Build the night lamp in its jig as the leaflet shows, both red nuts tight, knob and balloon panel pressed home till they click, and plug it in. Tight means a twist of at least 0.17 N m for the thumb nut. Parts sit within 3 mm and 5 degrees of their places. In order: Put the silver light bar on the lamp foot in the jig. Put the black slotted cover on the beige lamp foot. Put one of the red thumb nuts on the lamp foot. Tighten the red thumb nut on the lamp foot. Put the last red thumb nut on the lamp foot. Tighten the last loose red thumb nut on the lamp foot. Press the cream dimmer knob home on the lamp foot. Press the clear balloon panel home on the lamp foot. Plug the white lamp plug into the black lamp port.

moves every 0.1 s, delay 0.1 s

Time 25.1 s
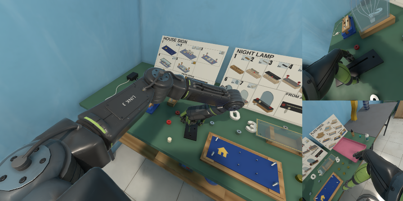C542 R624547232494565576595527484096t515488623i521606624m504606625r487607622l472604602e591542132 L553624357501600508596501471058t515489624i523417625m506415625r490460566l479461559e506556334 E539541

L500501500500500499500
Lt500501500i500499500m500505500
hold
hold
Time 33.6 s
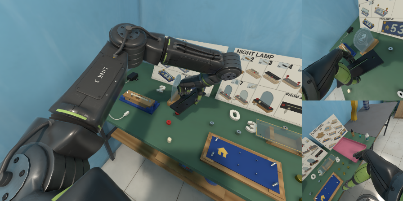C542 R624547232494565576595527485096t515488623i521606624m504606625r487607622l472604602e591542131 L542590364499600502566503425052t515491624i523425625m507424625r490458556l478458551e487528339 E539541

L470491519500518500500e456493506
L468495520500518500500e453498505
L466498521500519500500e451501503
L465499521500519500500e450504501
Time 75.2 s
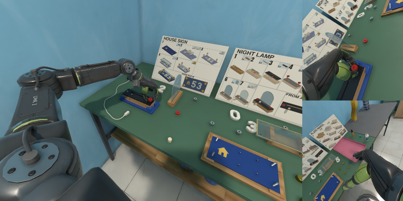C542 R624546232494565576595527484096t515488623i521606624m504606625r487607622l472604602e591542131 L501612384499600501404499473016t516469624i523437625m505438625r490458556l478459551e420557332 E539541

L501499501500546500500e531505517
L501499501499549500500
L501499501499550500500
L501499500499544500500
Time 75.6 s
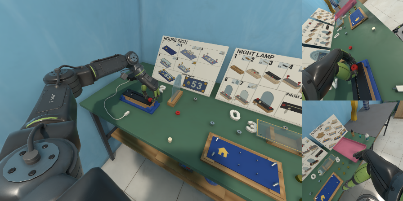C542 R624547232494565576595527484096t515488623i521606624m504606625r487607622l472604602e591542131 L501612384499600501409499542016t516468624i524437625m505438625r490457556l478459551e432559338 E539541

L501499500500535500500t498489497i499506498m501506498
L501499500500521500500t499496499i500502499m500502499
L501499499499508500500t500501500i500499500m500499500
Lt500503500i500497500m499497500
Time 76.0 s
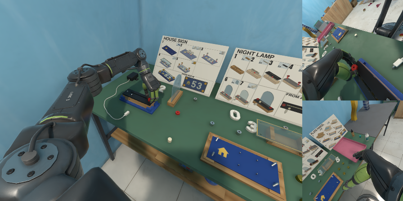C542 R624547232494565576595527484096t515488623i521606624m504606625r487607622l472604602e591542131 L501612384500600501435499576017t516469624i524437625m506437626r490457556l478459551e447561343 E539541

L501499500500499501500t500504500i500495500m500495500
L501499500500500501500t499508500i500491500m500491500r500501502l500501503
Li500493500r500502506
Li500496500m501496500r500502504l501502506
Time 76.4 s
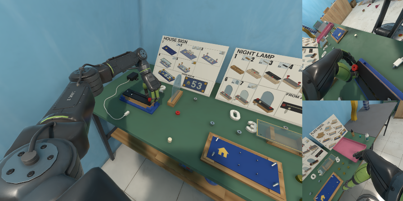C542 R624547232494565576595527484096t515488623i521606624m504606625r487607622l472604602e591542131 L501612384500600501435499576027t516474625i524432625m505432626r490457556l478459552e448561344 E539541

L500499500500498500500t499501500r500502506
L499499500500488500500r500501505l500500503e485498496
L499499500500475500500r500501505l500500502
L499499500500462500500r500500502l500500502
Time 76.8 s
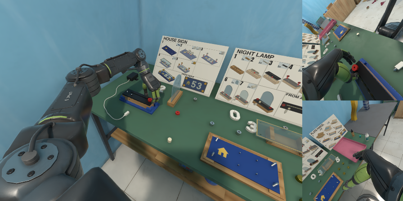C542 R624547232494565576595527484096t515488623i521606624m504606625r487607622l472604602e591542131 L501612384499600501426499567035t515478625i524428625m506428626r490460564l478460557e446561343 E539541

L499499499500454499500r500500501e452496483
L499498499500451499500
L499498499500452499500
L500499499500456499500
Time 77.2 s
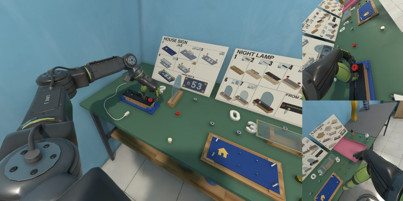C542 R624547232494565576595527484096t515488623i521606624m504606625r487607622l472604602e591542131 L501612384499600501400499505035t515478625i524428625m506428626r490460566l478461559e428559336 E539541

L501499500500461499500
L501499500501463499500
L500500500500463500500
L501499500499463500500
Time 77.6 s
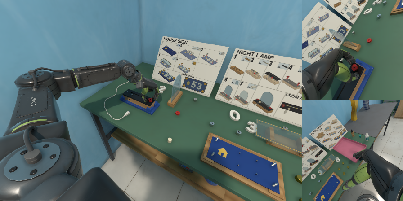C542 R624547232494565576595527484096t515488623i521606624m504606625r487607622l472604602e591542131 L501613384499600501415500447035t515478625i524428625m506428626r490460566l478461559e418557331 E539541

L501500500500463500500
L501500500500460500500
L501499500500456500500
L500500501500453500500
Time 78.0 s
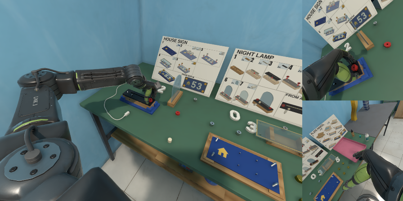C542 R624547232494565576595527484096t515488623i521606624m504606625r487607622l472604602e591542131 L501612384500600500459500409035t515478625i524428625m506428626r490460566l478461559e419557331 E539541

L500500501500450500500
L500500501500448501500e541503520
L500501500499449501500t500498500i500502500m500502500
L501500500499456501500t500495499i500501500m500503499
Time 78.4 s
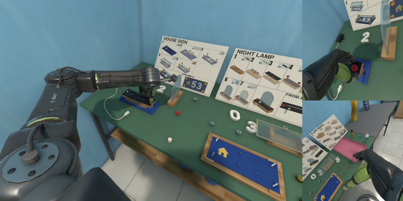C542 R624547232494565576595527484096t515488623i521606624m504606625r487607622l472604602e591541131 L501612385500600501533501405035t515478625i524428625m506428626r490460566l478461559e432559339 E539541

L500500499499464501500t500499500i500502500m500502500
L499500499500478501500
hold
hold
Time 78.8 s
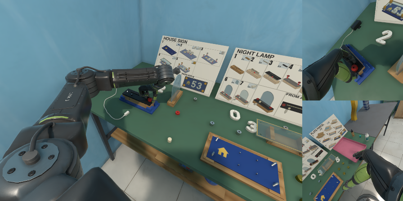C542 R624547232494565576595527484096t515488623i521606624m504606625r487607622l472604602e591542131 L501612384500600502570501429031t515476624i524430625m506430625r490460566l478461559e445561343 E539541

L500499500499500500500
hold
L500499501500499500500t500495500i500504500m500506500
L500499501500497500500
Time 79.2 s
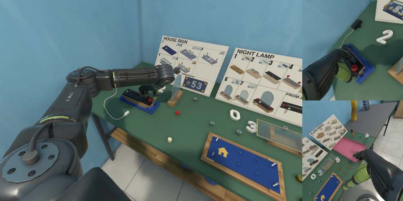C542 R624547232494565576595527484096t515488623i521606624m504606625r487607622l472604602e591542131 L501612384500600501570501429031t515476625i524430625m506430626r490460566l478461559e446562343 E539541

L500499500500496500500t500495500i500504500m500506500
L500500500500496500500t500495500i500504500m500506500e503497501
Lt500495500i500504500m500506500
Lt500500499i500504500m500501499
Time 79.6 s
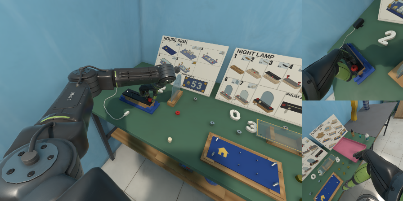C542 R624546232494565576595527484096t515488623i521606624m504606625r487607622l472604602e591542131 L501611385500600501574501433020t515471625i524436625m506437626r490460566l478461559e447561343 E539541

L500500500500501500500t500500499i500505500m500500499
Lt500497499i500501500m500503499
L500500500500505500500t501491499m500506499
L500499500500517500500t501486498i499502499m499508498r500500497l500500497
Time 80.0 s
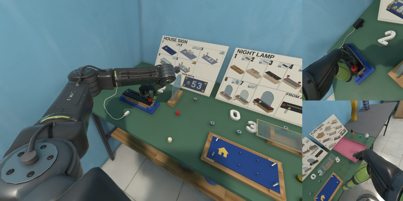C542 R624546232494565576595527484096t515488623i521606624m504606625r487607622l472604602e591542131 L501611385500600501573501432019t515472624i524438626m507437626r490460566l478461559e447561343 E539541

L500499500500530500500t501487497i499504498l501500497
L499499500500542500500m500508497r500500497
L499499501500549499500r500500497l501499498
L499499501500551499500t500487496i499505499m500509496l501499498e458492482
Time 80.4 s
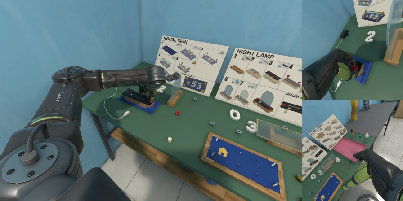C542 R624546232494565576595527485096t515488623i521606624m504606625r487607622l472604602e591542131 L501612384499600500530501405017t516470625i524438625m506438626r490460563l479461556e437560341 E539541

L500499500500551500500t499485495r500500497l500500498
L500499500500549500500t499484495r500500497l500500498
L500499501500546499500t498485495i499506498l500500498
L500499501500542499500m500509496r500499497l500499498
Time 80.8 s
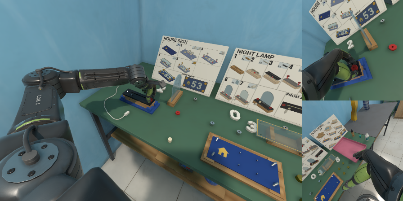C542 R624546232494565576595527485096t515488623i521606624m504606625r487607622l472604602e591542131 L501612384498600500456499410016t517469624i524438625m506438626r490460559l479460554e422557333 E539541

L500498501500539499500
L500498501500537499500
L500498502500536499500r499499499l500499499
L500499501500537499500
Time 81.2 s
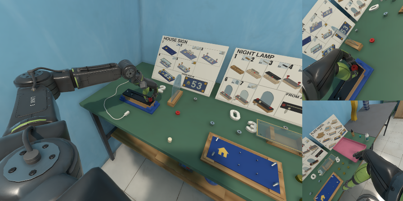C542 R624546232494565576595527484096t515488623i521606624m504606625r487607622l472604602e591542131 L501612384499600501417499444016t516469624i524439625m506438626r490459557l479459552e418557330 E539541

L500499501500539499500e517503511
L500499502499543500500t497485495r500498499
L501499502499547500500
L501499501499550500500
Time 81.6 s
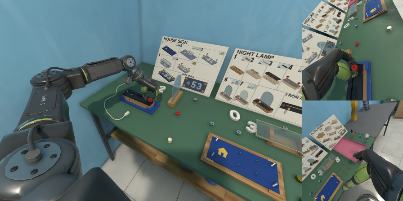C542 R624547232494565576595527484096t515488623i521606624m504606625r487607622l472604602e591542131 L501613384499600501401499510016t516469624i524438625m506438626r490458556l478458551e425559335 E539541

L501499501499549500500e549504518
L501499500499542500500
L501499500500531500500t498491498i499504499m500506498
L501499500500517500500t500498500i500501500m500502500
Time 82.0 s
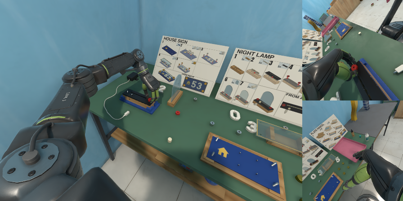C542 R624547232494565576595527484096t515488623i521606624m504606625r487607622l472604602e591542131 L501612384500600501429499570016t515469624i524438625m506438626r490457556l478458551e443561342 E539541

Lt500502500i500498500m500498500
Lt500503500i500496500m500496500
L501499500499499501500t499506499i500493499m500492499r500501501l500500501
L501499500t499509500i500490500m500490499r500503503l501502503
